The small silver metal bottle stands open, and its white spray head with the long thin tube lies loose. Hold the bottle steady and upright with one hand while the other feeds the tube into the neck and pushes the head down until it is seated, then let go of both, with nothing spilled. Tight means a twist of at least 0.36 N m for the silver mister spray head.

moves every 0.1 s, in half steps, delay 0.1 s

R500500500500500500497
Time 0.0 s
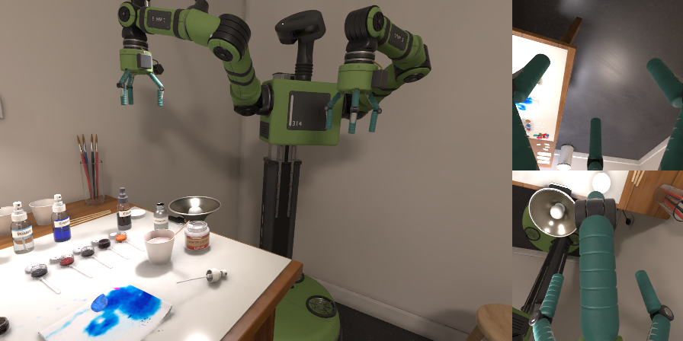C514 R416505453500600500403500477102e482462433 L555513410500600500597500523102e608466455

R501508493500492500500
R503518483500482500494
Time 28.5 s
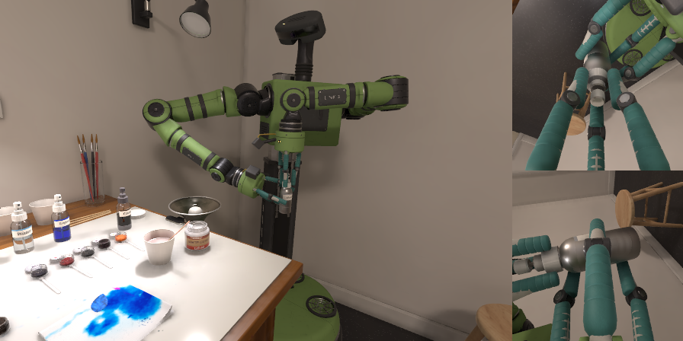C514 R526567444588525460460584463050e421513483 L525553442501600500435501576024e594488448

hold
L500500500
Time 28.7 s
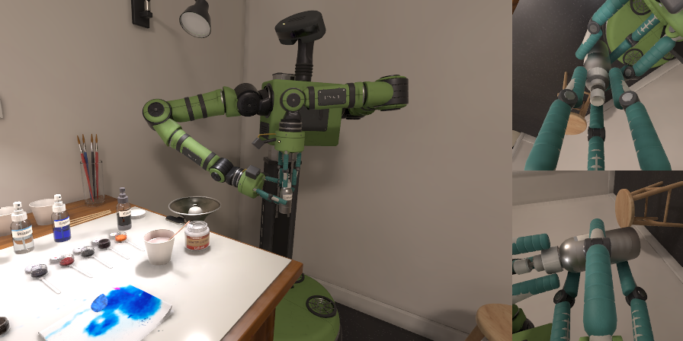C514 R526567444589525461460584463050e421512483 L525553443502600499436502577037e594488448

L498490501
L498472501
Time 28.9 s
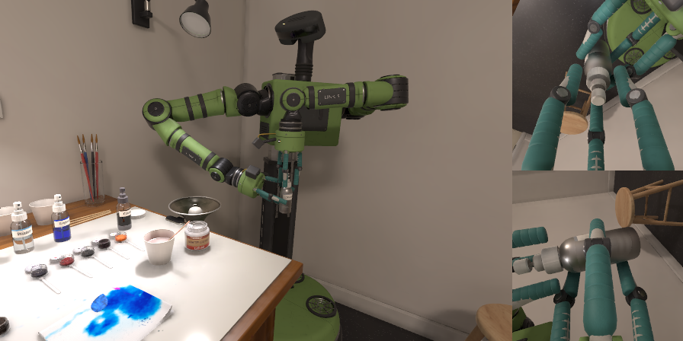C514 R526567444589525462461584463050e421512483 L526553443502600499436502577039e594488448

L498446501500500500505
L498424501
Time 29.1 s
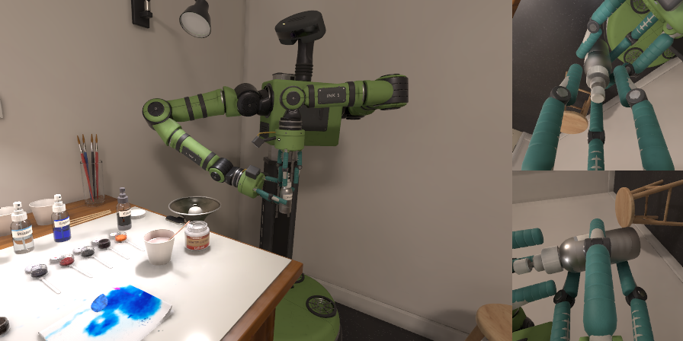C514 R526567444589525462461584463050e421512483 L525551443502600499437502577039e594487448

L500408500500500500519
L498402501
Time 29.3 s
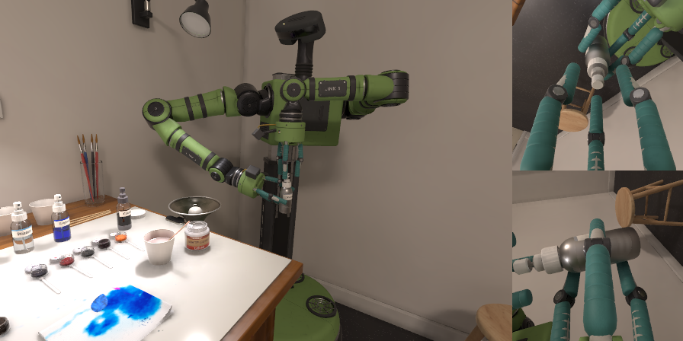C514 R526567444589525462461584463050e421512483 L525545443502600499436502577044e594484449

R489498496500502500500 L498410501500500500515
R473498490500506500500 L498428501e496458511
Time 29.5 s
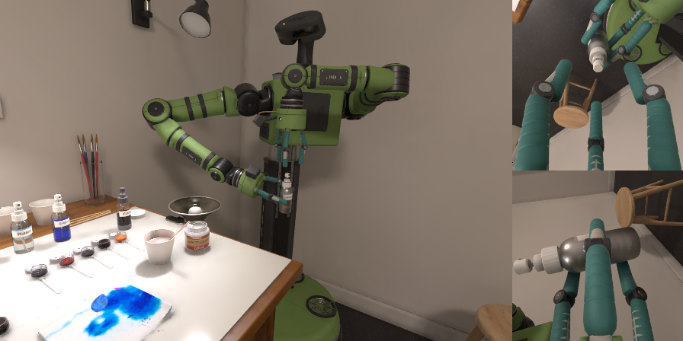C514 R526567444589525462461584463050e421512483 L525538443502600499436502577062e594480450

R447496481500510500500 L498454501
R423496472500516500500 L500478500
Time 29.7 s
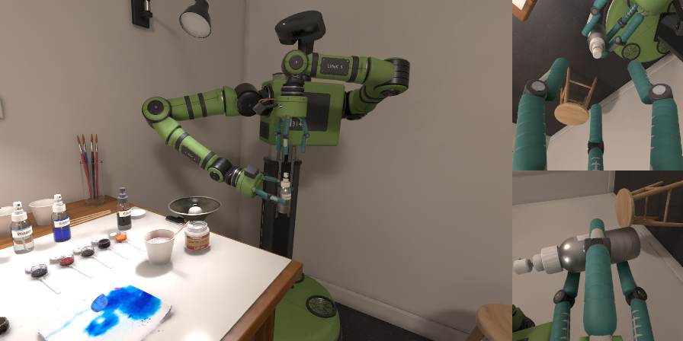C514 R524567444589525461460584463050e420510482 L525528443501600499436502577070e594476451

R404494463500520500500
R392492458500522500500
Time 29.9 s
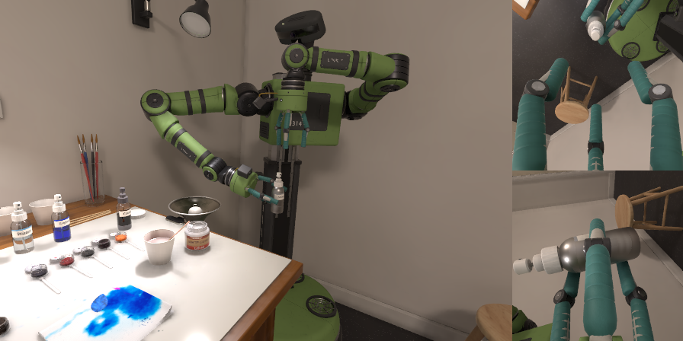C514 R518566442587525457459584465050e420503480 L525526443502600499436502577070e593474451

R388492457497522499500
R384492459497524499500
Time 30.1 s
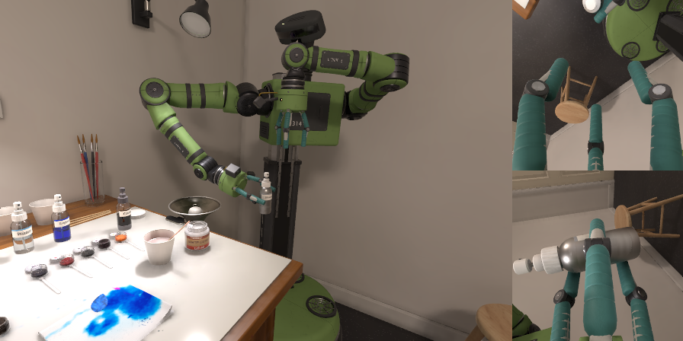C514 R511566439585525453457584468050e421495476 L525526443502600499436502577070e593474451

R380494461499524498500
R379494463500526500500
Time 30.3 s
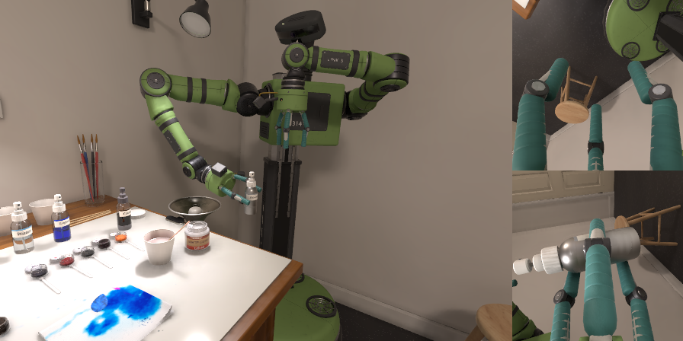C514 R498565434580525446454584471050e422488474 L525526443502600499436502577070e593474451

R378494466500524500500
R380494470498524501500
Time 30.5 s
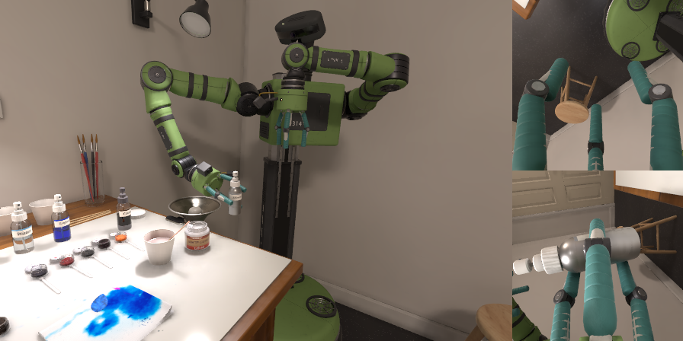C514 R487564431576525440453584475050e423484472 L525526443502600499436502577070e593474451

R378494471497524499500
R377496473499526498500
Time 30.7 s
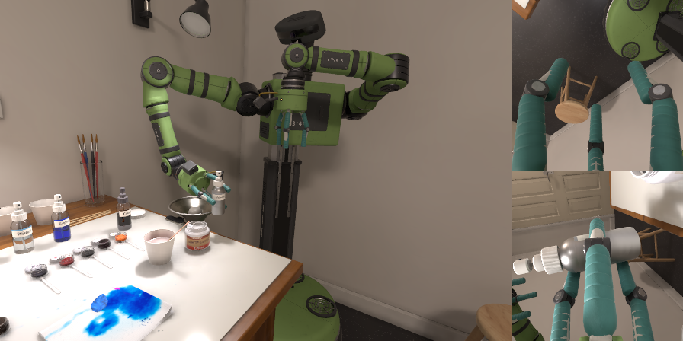C514 R479564429573525436451584477050e424481471 L525526443502600499436502577070e593474451

R377496473499526498500
R380496474500526500500
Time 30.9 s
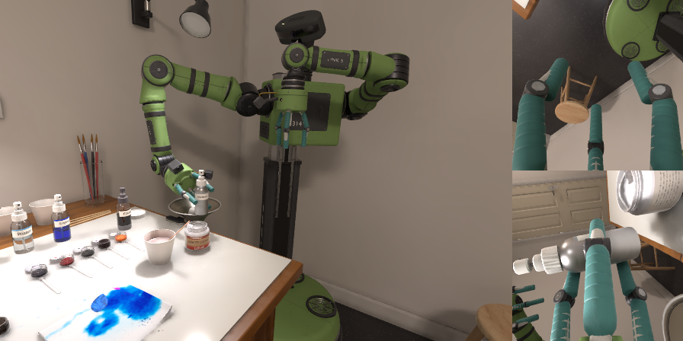C514 R465563426566524429450584481050e424480471 L525526443502600499436502577070e593474451

R395508478498522501500e498512496
R419526483500516500500
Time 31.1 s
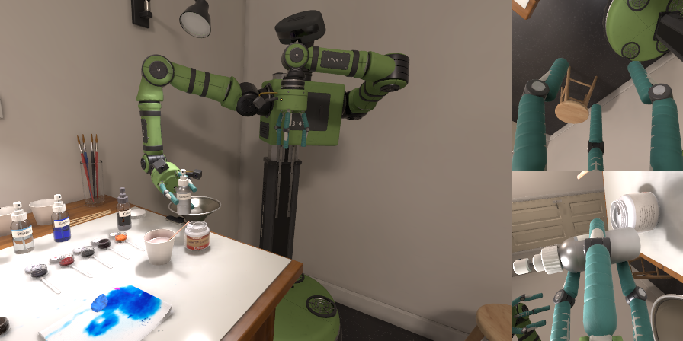C514 R454563423561524424448584485050e424479471 L525526443502600499436502577070e593474451

R448546489500512500500
R472560493
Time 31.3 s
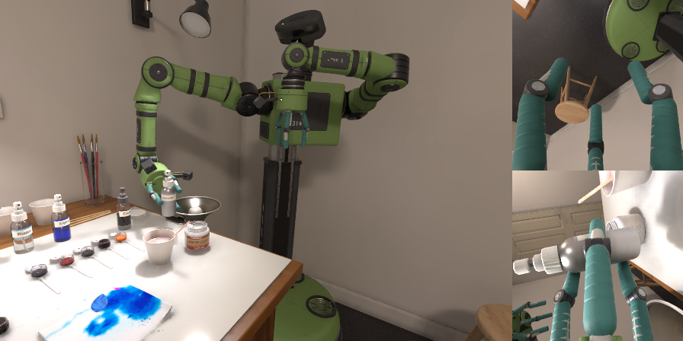C514 R446564422557524421448584488050e424482471 L525526443502600499436502577070e593474451

R488564499
R496556502
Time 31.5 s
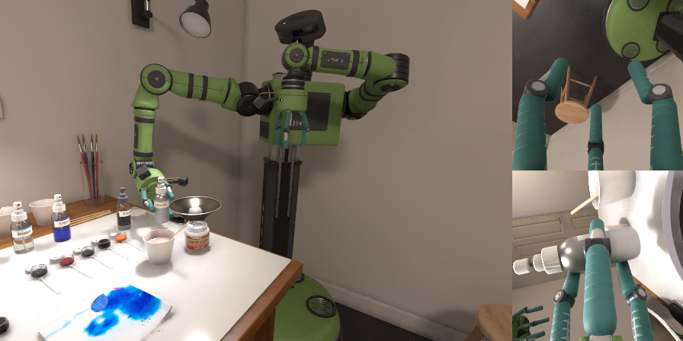C514 R443570421555524420447584489050e422487473 L525526443502600499436502577070e594474451

R499540503
hold
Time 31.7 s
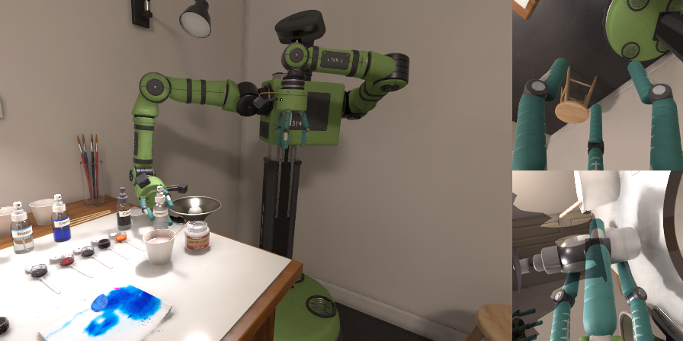C514 R442575421554524420447584489050e421493476 L525526443502600499436502577070e594474451

R500508500
hold
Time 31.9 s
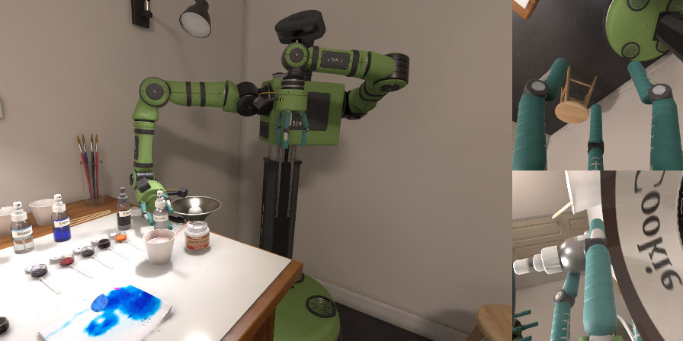C514 R442578421554524419447584490050e420495477 L525526443502600499436502577070e594474451

hold
hold
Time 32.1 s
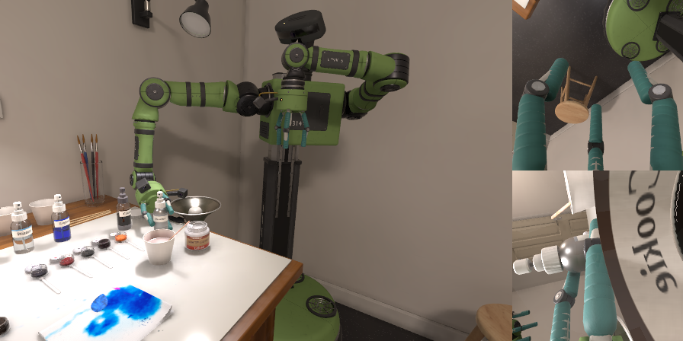C514 R442578421554524420447584490050e420495477 L525526443502600499436502577070e593474451

R500502500
R500506500
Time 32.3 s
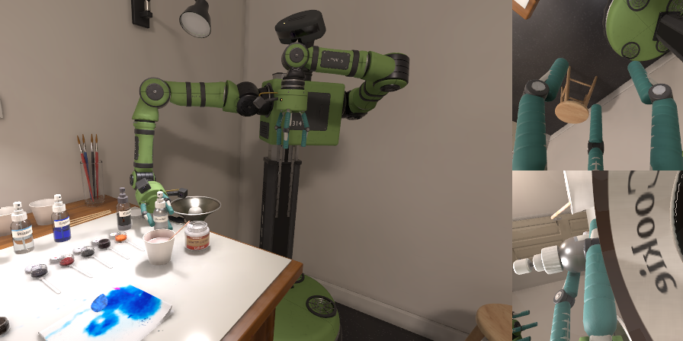C514 R442578421554524420447584490050e420495477 L525526443502600499436502577070e593474451

hold
R500506500500500500510
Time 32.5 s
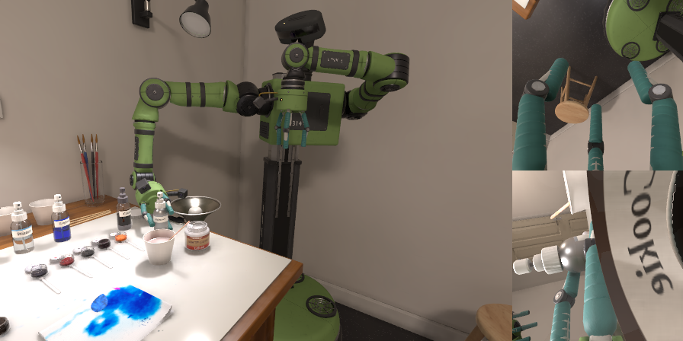C514 R442578421554524420447584490050e420496478 L525526443502600499436502577070e593474451

R499502498500498500504
R500500500500500500503
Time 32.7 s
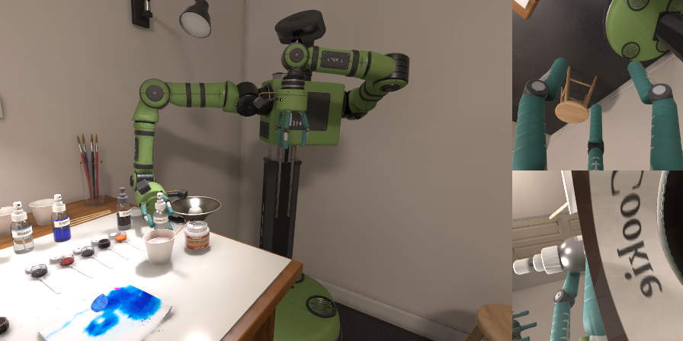C514 R442579421554524420447584490054e420496478 L525526443502600499436502577070e593474451

R500496500500500500500
R501492502500500500507
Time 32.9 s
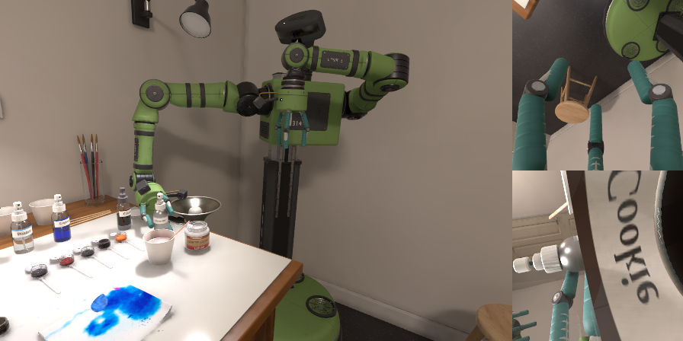C514 R442579421555524420447584490057e420497478 L525526443502600499436502577070e593474451

R499490503
R497486508500500500503
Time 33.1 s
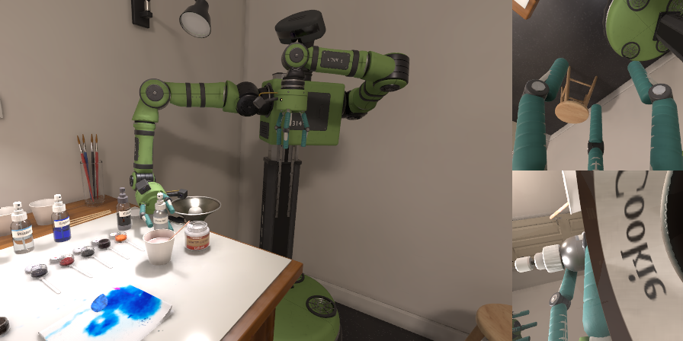C514 R442578421554524420447584490060e420496478 L525526443502600499436502577070e593474451

R492476515
R487462524500500500505
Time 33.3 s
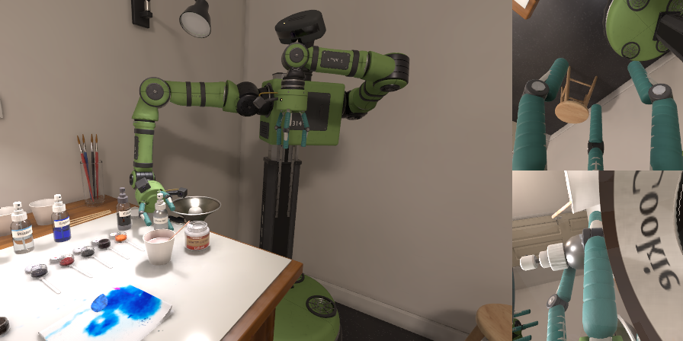C514 R442577421555524420447584490067e420495477 L525526443502600499436502577070e593474451

R479442532
R475422540500500500508
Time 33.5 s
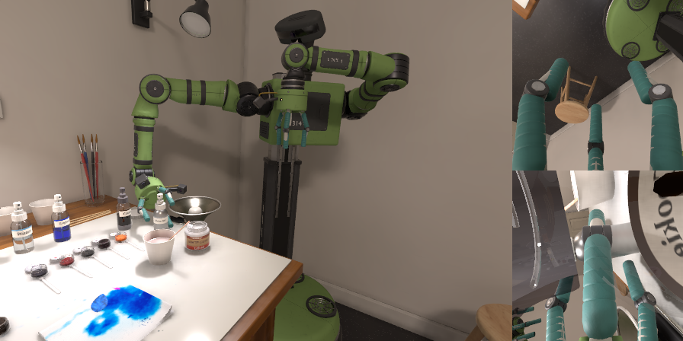C514 R441575423554524420447584490070e421491475 L525526443502600499436502577070e593474451

R469408543e524424471
R469404543
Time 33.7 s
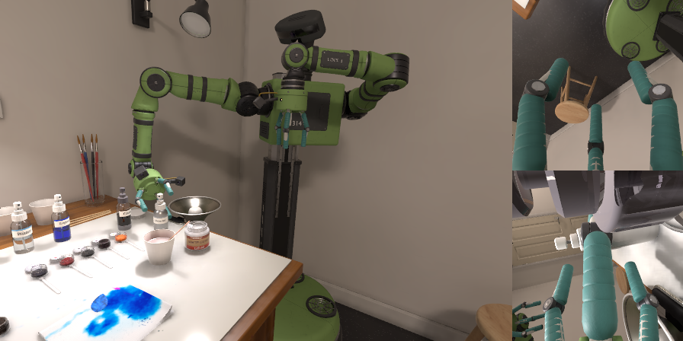C514 R439568427554525420447584490080e423485472 L525526443502600499436502577070e593474451

R476422533
R486448522
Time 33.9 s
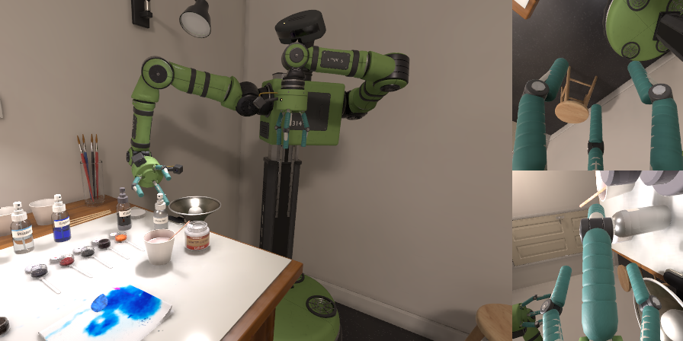C514 R436559431554525420447584490080e425478470 L525526443502600499436502577070e593474451

R493474510
hold
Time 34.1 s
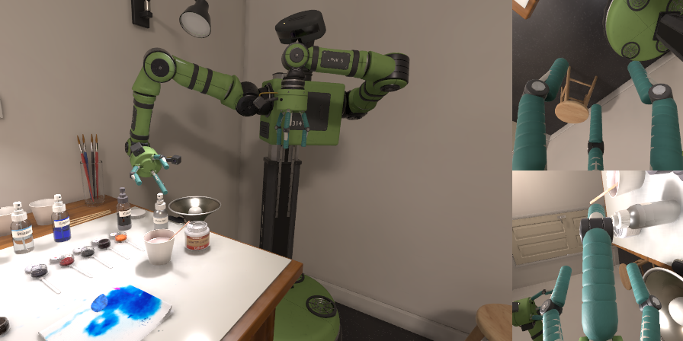C514 R434553434554525420447584490080e427474468 L525526443502600499436502577070e593474451

hold
hold
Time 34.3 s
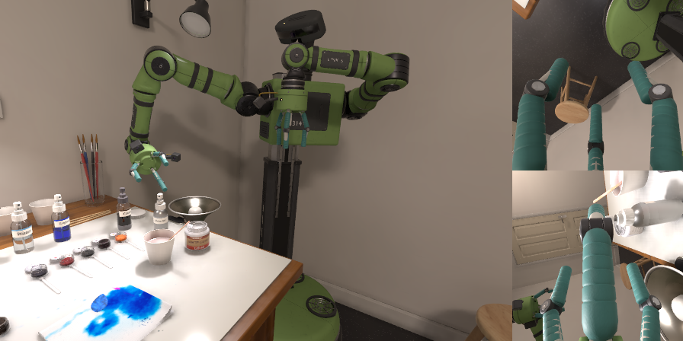C514 R434552434554525420447584490080e427473468 L525526443502600499436502577070e593474451

hold
hold
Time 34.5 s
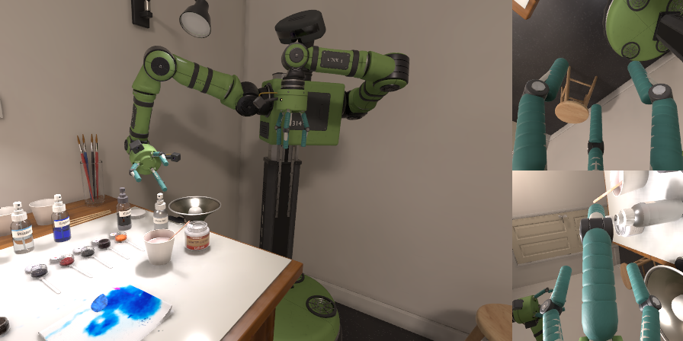C514 R434552434554525420447584490080e427474468 L525526443502600499436502577070e593474451

hold
hold
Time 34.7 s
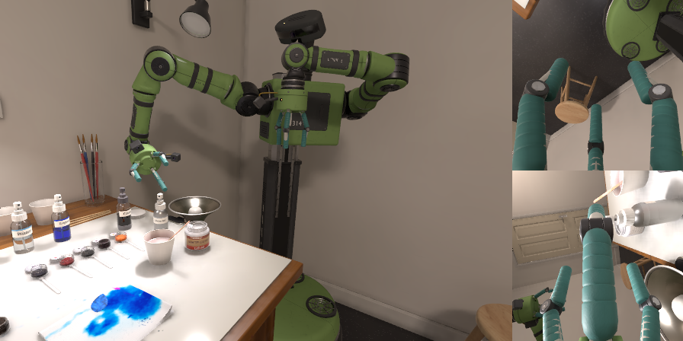C514 R434552434554524420447584490080e427474468 L525526443502600499436502577070e593474451

hold
hold
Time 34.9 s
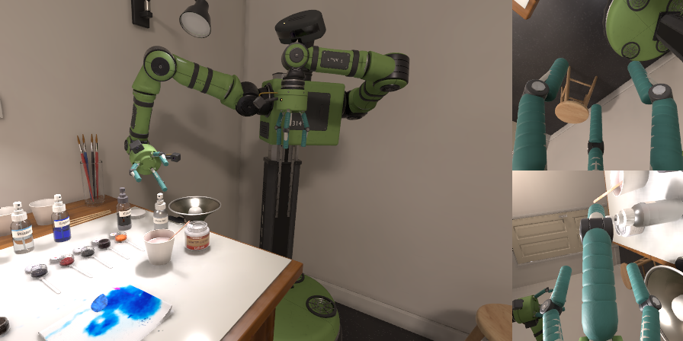C514 R434552434554524420447584490080e427474468 L525526443502600499436502577070e593474451

hold
